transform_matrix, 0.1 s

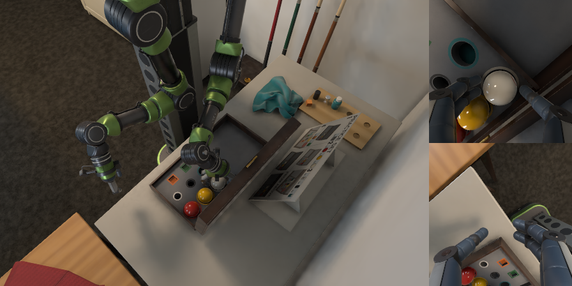R 122 -513 132, 0 0 -100, -87 50 0, 42, tips 0 -30 145, 12 29 146, -12 29 146. L 369 -245 47, -1 0 -100, 79 61 0, 65, tips 0 41 145, 12 -40 147, -12 -40 147. Base. Camera 683 -572 1120, -35 36 -86, 74 67 -3
right matrix: -0.497 -0.868 0.001 0.122 -0.868 0.497 -0.002 -0.513 0.002 -0.002 -1.000 0.132; gripper: 0.042; thumb: 0.000 -0.030 0.145; index: 0.012 0.029 0.146; middle: -0.012 0.029 0.146
left matrix: -0.609 0.793 -0.007 0.369 0.793 0.609 0.003 -0.245 0.007 -0.003 -1.000 0.047; gripper: 0.065; thumb: 0.000 0.041 0.145; index: 0.012 -0.040 0.147; middle: -0.012 -0.040 0.147
base: 0.000 0.000 0.000

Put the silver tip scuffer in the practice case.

right matrix: -0.497 -0.868 0.000 0.122 -0.868 0.497 -0.003 -0.513 0.003 -0.002 -1.000 0.132; index: 0.012 0.029 0.147; middle: -0.012 0.029 0.147
left matrix: -0.609 0.793 -0.007 0.369 0.793 0.609 0.004 -0.245 0.007 -0.003 -1.000 0.055; thumb: 0.000 0.042 0.145; index: 0.012 -0.041 0.147; middle: -0.012 -0.041 0.147
